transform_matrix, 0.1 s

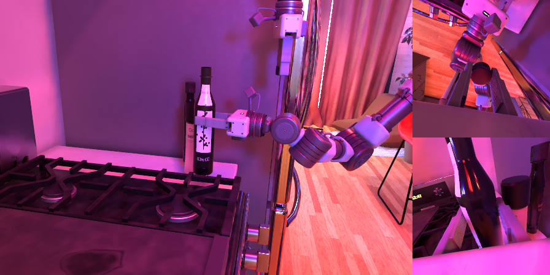R 737 -34 196, 99 -14 1, -14 -99 0, 54. L 534 -43 322, 0 0 -100, 14 -99 0, 32. Camera 574 792 405, 17 -94 -30, -98 -18 4
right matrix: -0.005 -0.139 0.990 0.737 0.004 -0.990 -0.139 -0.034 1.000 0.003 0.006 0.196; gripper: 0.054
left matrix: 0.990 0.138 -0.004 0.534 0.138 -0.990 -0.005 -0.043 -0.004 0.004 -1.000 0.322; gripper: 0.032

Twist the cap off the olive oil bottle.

right matrix: -0.003 -0.134 0.991 0.736 0.006 -0.991 -0.134 -0.035 1.000 0.006 0.004 0.167; gripper: 0.042
left matrix: 1.000 0.014 -0.005 0.532 0.014 -1.000 -0.002 -0.016 -0.005 0.002 -1.000 0.307; gripper: 0.021
